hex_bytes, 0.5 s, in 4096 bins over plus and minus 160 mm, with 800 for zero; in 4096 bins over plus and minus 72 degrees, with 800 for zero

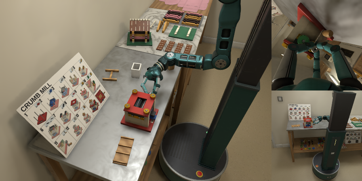R 75 762 766, -21 48 -85, 98 16 -15, 13, tips 0 -17 151, 8 5 151, -16 9 150. Base. Camera 1700, 0 69 72, 100 0 0

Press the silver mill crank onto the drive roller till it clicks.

7BF7E6868800800800FFF8008337DB7A97CF7C48427E57CB8008007FE
